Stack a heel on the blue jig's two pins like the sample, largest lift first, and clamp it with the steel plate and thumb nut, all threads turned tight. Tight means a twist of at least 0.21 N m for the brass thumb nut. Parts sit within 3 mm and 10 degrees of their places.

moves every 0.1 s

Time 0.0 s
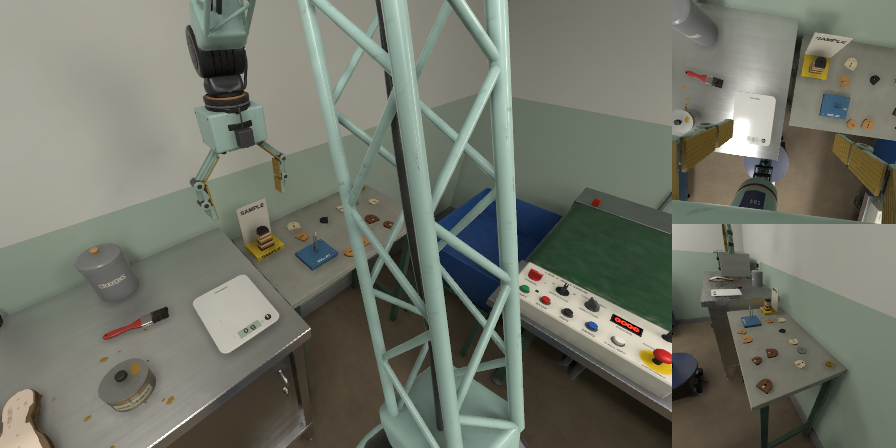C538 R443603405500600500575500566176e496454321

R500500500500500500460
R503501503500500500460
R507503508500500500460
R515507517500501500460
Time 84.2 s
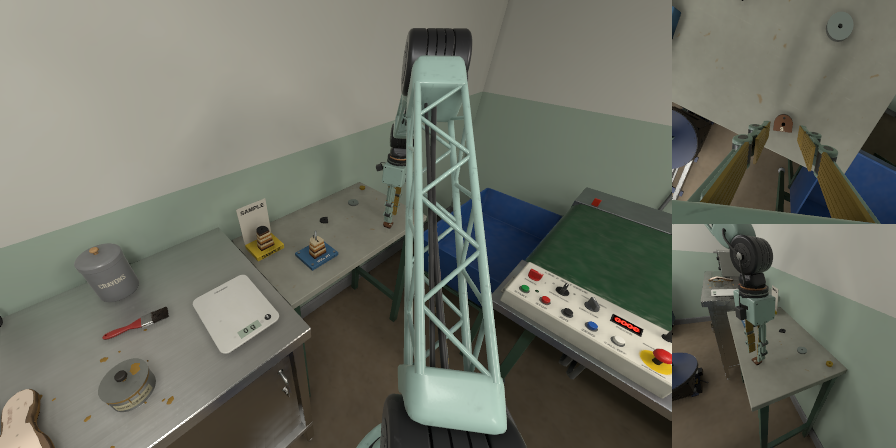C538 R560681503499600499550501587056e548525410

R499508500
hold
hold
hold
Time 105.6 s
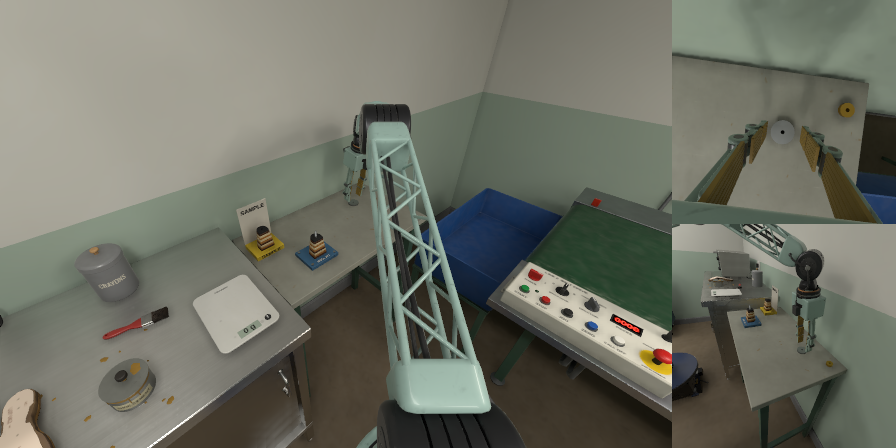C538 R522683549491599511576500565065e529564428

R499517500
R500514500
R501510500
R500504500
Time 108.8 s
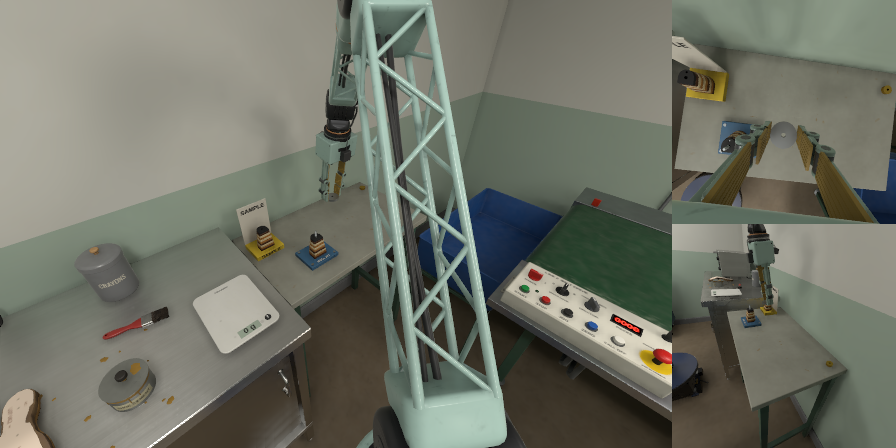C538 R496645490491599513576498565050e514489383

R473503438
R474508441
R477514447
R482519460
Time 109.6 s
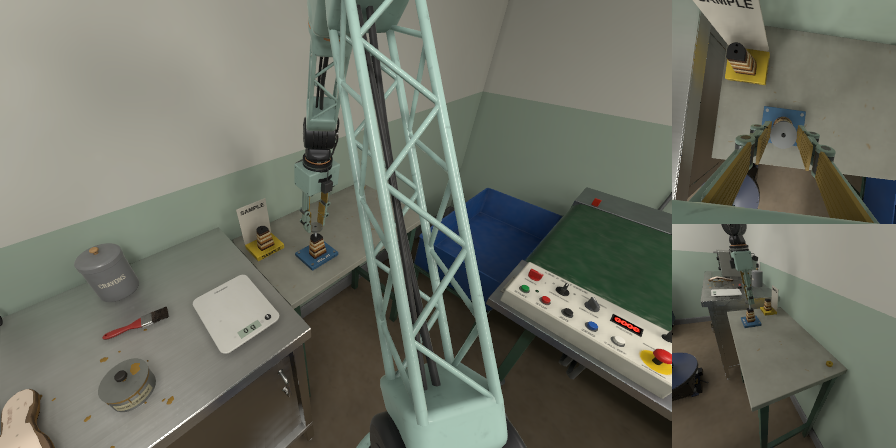C538 R480656456491599511576500565050e505482373

hold
hold
hold
R500500499
R499502499
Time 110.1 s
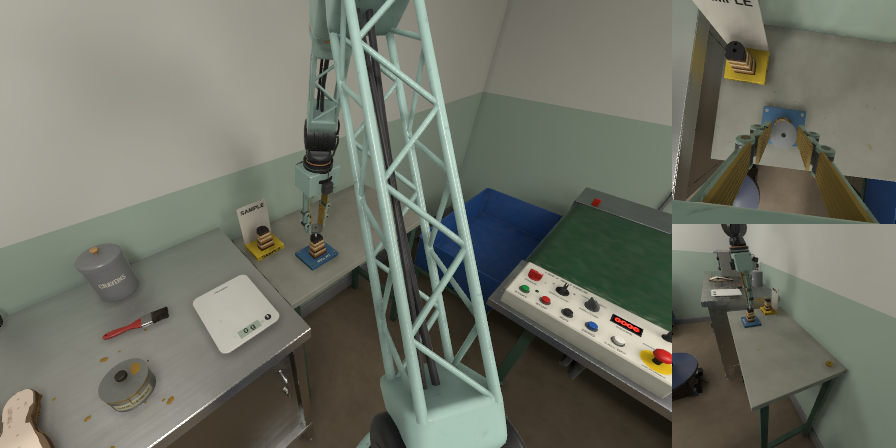C538 R481657456491599511576500565050e505482374

R499504499
R500505500
R500505500
R500504500
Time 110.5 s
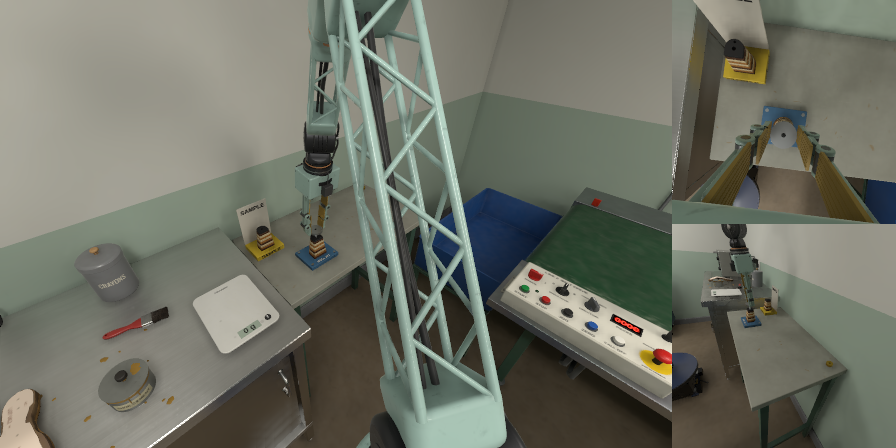C538 R480659456491599511576500565050e504483375

R500504500
R500504500
R500504500
R500503500
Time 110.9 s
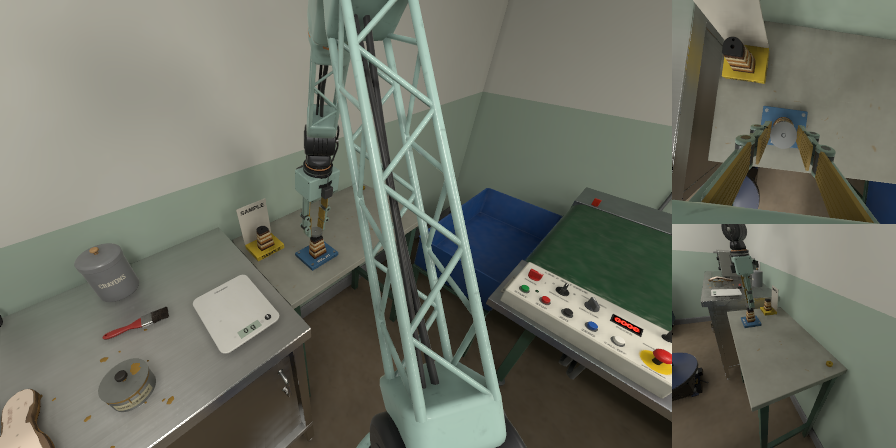C538 R480661456491599511576500565050e504484376

hold
hold
R500504500
R500509500
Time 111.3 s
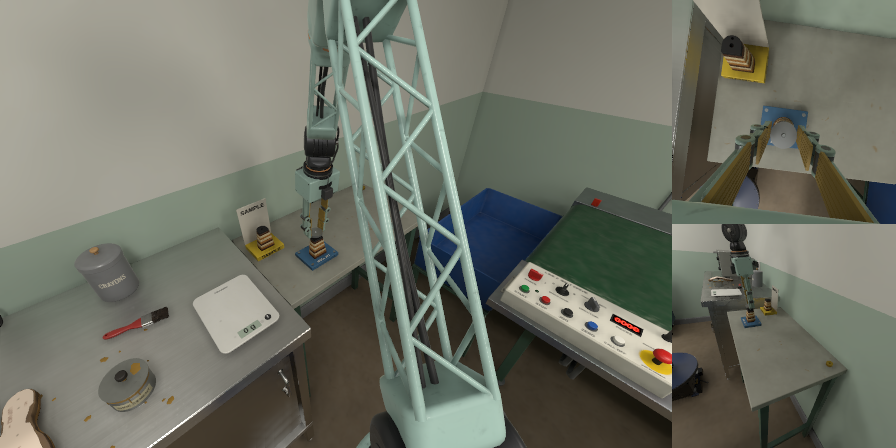C538 R480662456491599511576500565050e504484377

R500511500
R500508500
R500504500
R500503500500500500513
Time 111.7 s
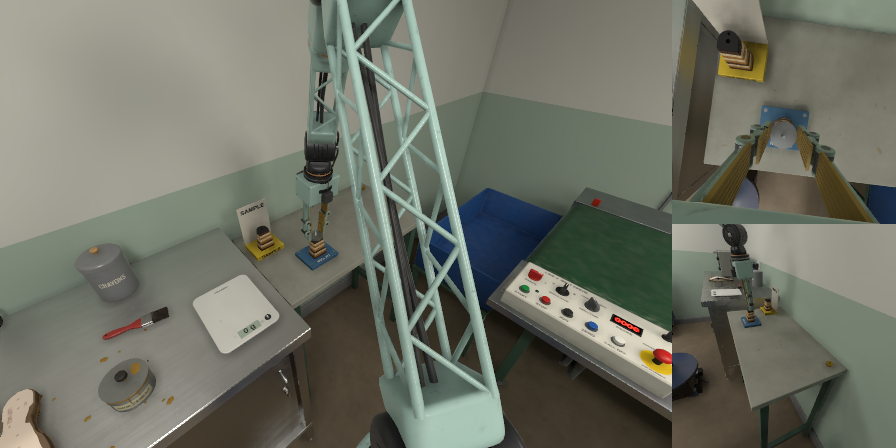C538 R480665456491599511576500565050e503486379

hold
hold
hold
hold
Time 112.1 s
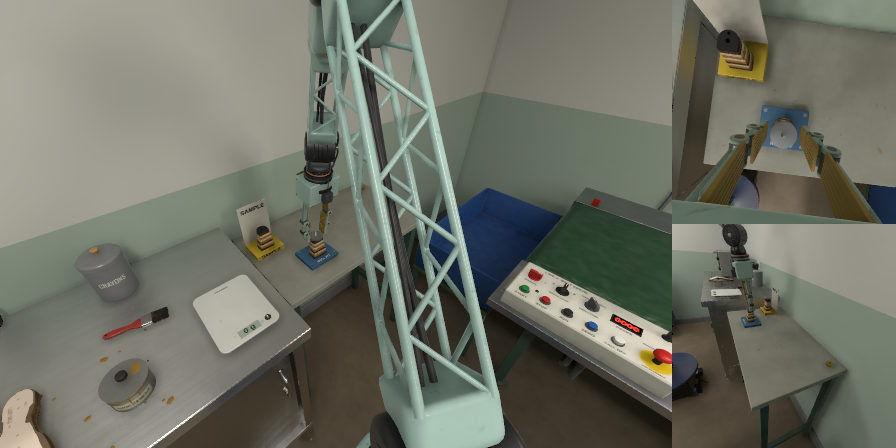C538 R480666456491599510576500565063e503487379

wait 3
R501493501
R502486503501501500483
R506475513501503501500
R511470526501505501500
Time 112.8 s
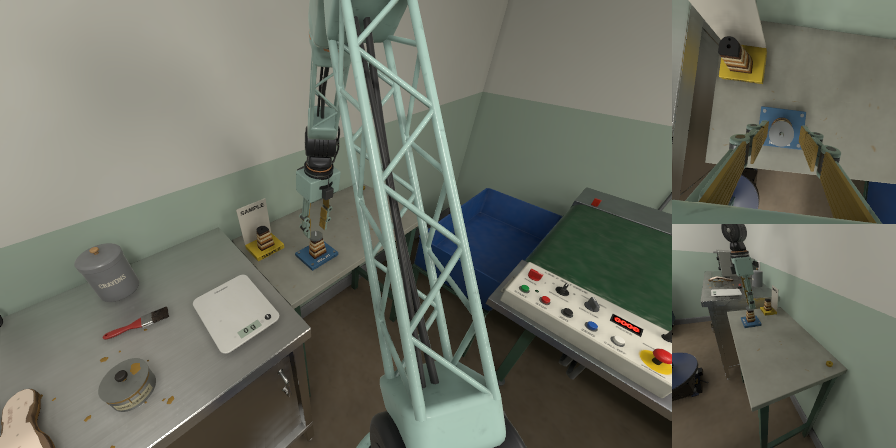C538 R481660458491599512577500564057e505484377

R518470542502506502500
R522474552503507502500
R526483560503509503500
R526488563504510503500
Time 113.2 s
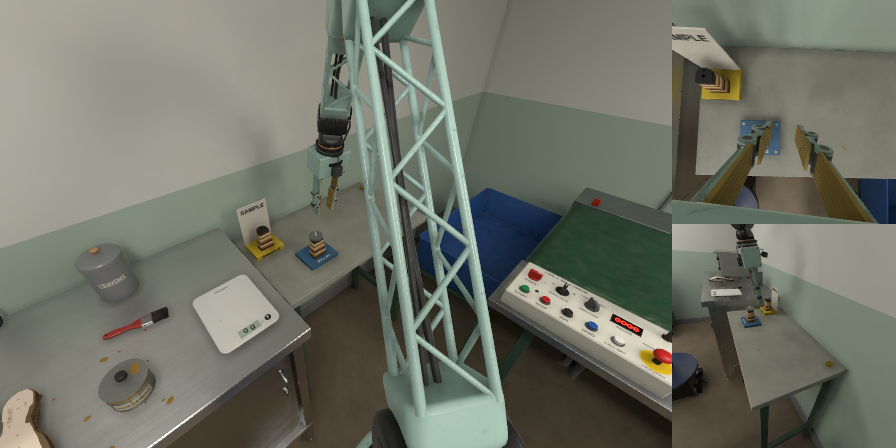C538 R490649478489598515583501555046e512486380

R527493563505511502500
R527496563506511502500
R527499563507511502500
R528502564507512502500
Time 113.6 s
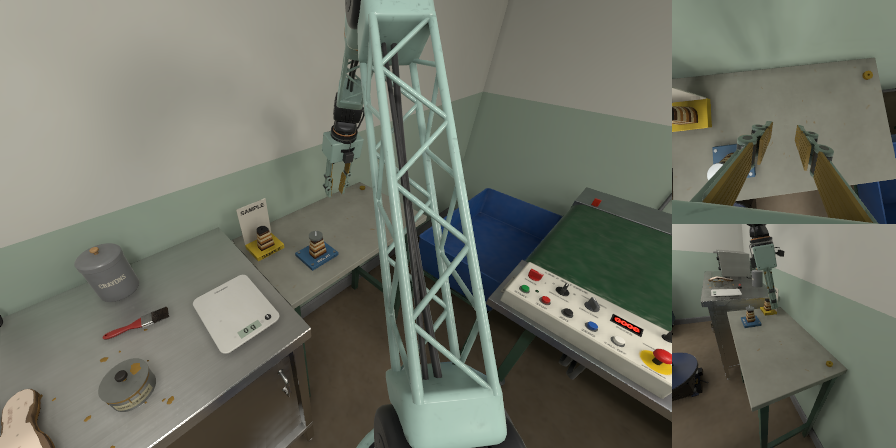C538 R501647503489597521591501542046e518495390

R527503563508512502500
R527506564508512501500
R527508563508512501500
R526510563508512501500
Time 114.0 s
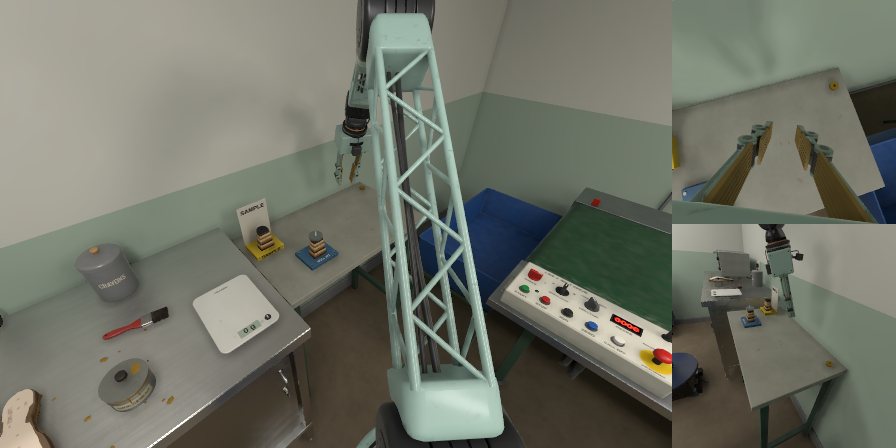C538 R513648528491595529596501527046e524509402

R527513563509512501500
R526515563509512500500
R526519562509512500500
R526522561508511500500
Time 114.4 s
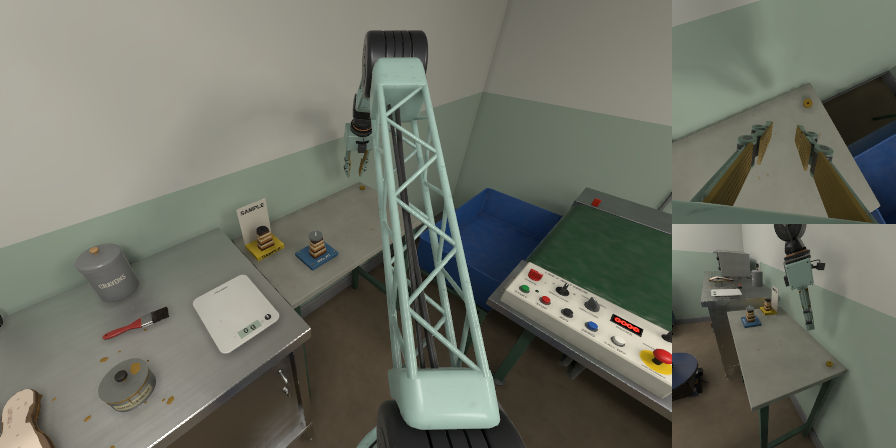C538 R524654553495593536599501511046e528528414

R525526557508510500500
R522529554508509499500
R519533548508508499500
R516537541507507499500
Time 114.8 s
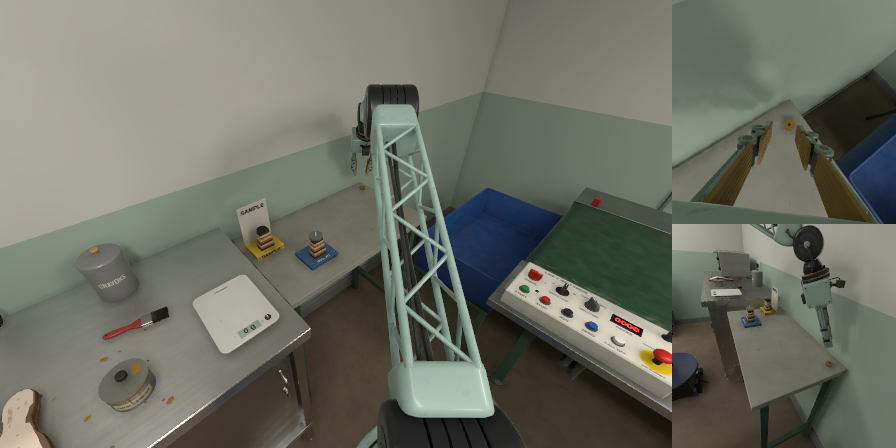C538 R533664574500591541600501499046e531555425

R512538529506506499500
R507536518505504499500
R503526509505502499500
R501518504
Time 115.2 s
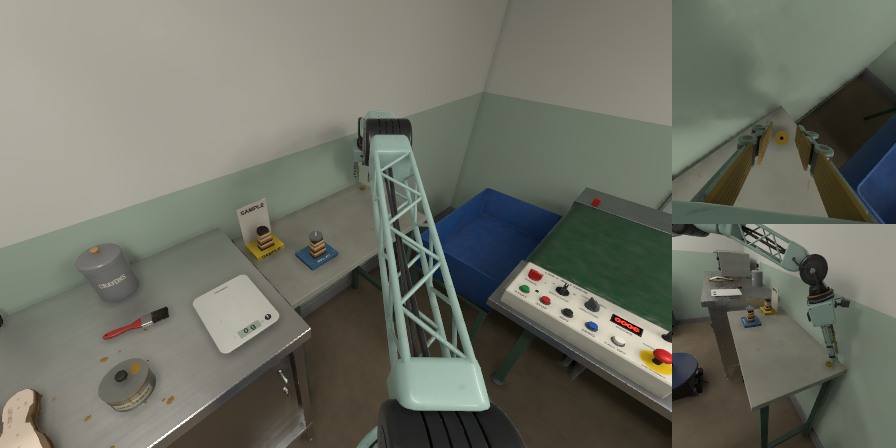C538 R537678582503589545600500493046e532573430

R500508500
hold
R500502500
hold
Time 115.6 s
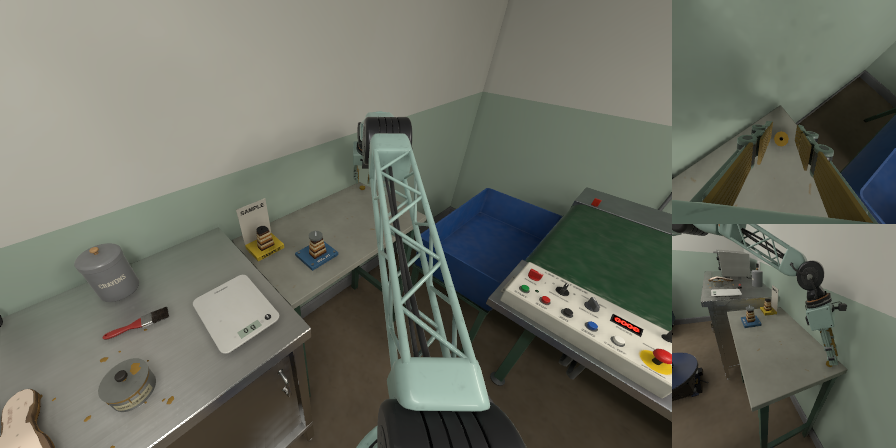C538 R537680582503588547600500493046e532572430

hold
R500500500
R500501500
R500506499
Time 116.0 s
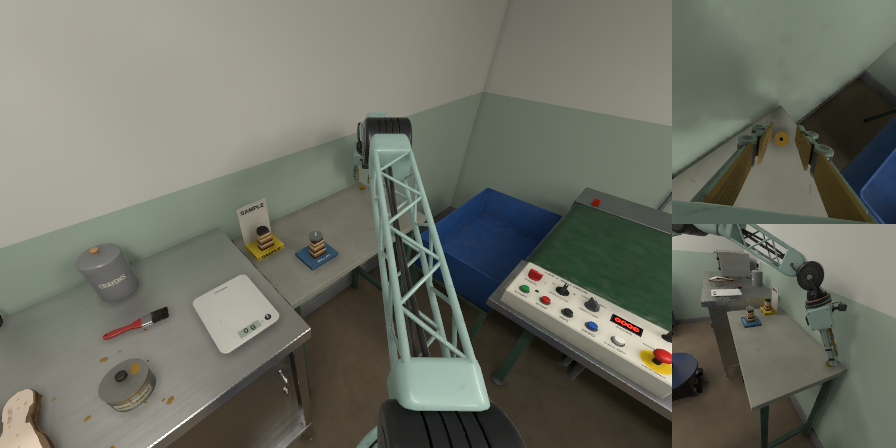C538 R537680582504588547600500493046e532572430

R499511498
R499517497
R499517498
R499514499
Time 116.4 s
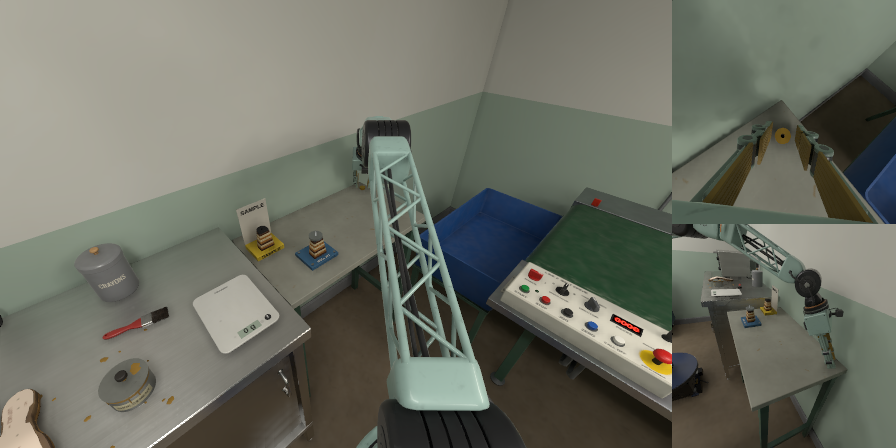C538 R537687581504588547600500493046e531574430

R499508500
hold
hold
R500499499500500500477
